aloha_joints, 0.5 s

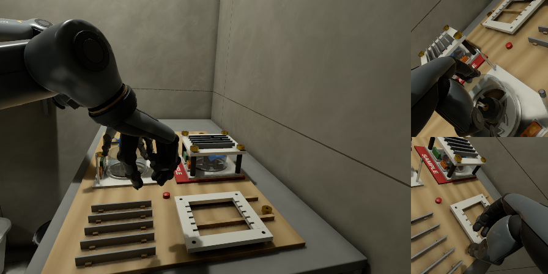R joints 42 62 -38 112 60 -66 26, 617 -191 969, 0 0 -100, 90 43 0, 21, tips 17 28 123, 25 66 125, 6 66 124, -13 40 67. L joints 79 68 -98 121 39 -48 81, 567 102 898, 0 -2 -100, -97 25 -1, 96, tips 17 13 121, 29 -108 123, 6 -109 123, -18 -103 122. Torso joints 635. Base. Camera 602 -574 1171, 27 91 -31, 96 -26 7
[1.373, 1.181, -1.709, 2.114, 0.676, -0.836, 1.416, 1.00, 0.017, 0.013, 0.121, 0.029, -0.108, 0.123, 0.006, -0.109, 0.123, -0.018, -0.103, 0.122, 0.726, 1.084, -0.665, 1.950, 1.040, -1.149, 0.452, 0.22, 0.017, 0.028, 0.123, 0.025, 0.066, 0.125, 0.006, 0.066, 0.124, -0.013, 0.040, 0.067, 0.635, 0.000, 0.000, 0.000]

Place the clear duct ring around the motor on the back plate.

[1.344, 1.174, -1.707, 2.099, 0.652, -0.812, 1.430, 0.94, 0.017, 0.004, 0.124, 0.030, -0.102, 0.125, 0.006, -0.104, 0.124, -0.018, -0.102, 0.121, 0.726, 1.083, -0.665, 1.951, 1.040, -1.149, 0.453, 0.22, 0.017, 0.028, 0.123, 0.025, 0.066, 0.125, 0.006, 0.065, 0.124, -0.013, 0.041, 0.067, 0.635, 0.000, 0.000, 0.000]
